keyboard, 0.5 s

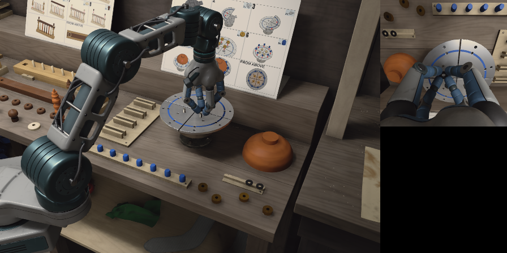R 41 630 938, 1 100 1, -31 0 95, 14, tips 0 -17 157, 18 0 156, 0 16 157, -16 0 156. Base. Camera 786, 0 60 80, 100 0 0

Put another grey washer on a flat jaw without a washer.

> a6 f16 w8 x14
